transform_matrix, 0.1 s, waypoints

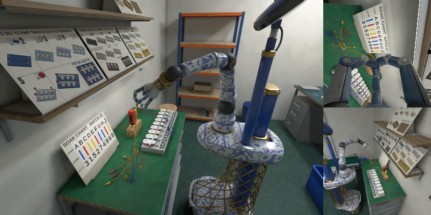R 557 330 473, 76 0 -65, 47 -69 55, 1, tips 0 -9 130, 8 1 134, -9 2 134. Base. Camera 238 1098 837, 21 -88 -43, -97 -23 0
matrix: 0.445 0.469 0.763 0.557 0.726 -0.688 -0.001 0.330 0.524 0.554 -0.647 0.473; gripper: 0.001; thumb: 0.000 -0.009 0.130; index: 0.008 0.001 0.134; middle: -0.009 0.002 0.134
base: 0.000 0.000 0.000

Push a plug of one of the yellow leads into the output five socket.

matrix: 0.443 0.489 0.751 0.558 0.739 -0.674 0.003 0.330 0.508 0.554 -0.660 0.530; gripper: 0.000; thumb: 0.000 -0.007 0.128; index: -0.005 -0.003 0.125; middle: 0.004 -0.002 0.124
